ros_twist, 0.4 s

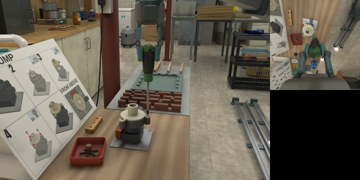R 782 384 260, 0 0 -100, -98 -22 0, 32. Base. Camera 678 1035 407, 20 -92 -35, -98 -21 0

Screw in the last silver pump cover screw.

twist: {linear: {x: 0.001, y: 0.000, z: 0.000}, angular: {x: 0.00, y: -0.01, z: -2.23}}
gripper: {position: 0.000}
cmd_vel: {linear: {x: 0.000, y: 0.000}, angular: {z: 0.000}}
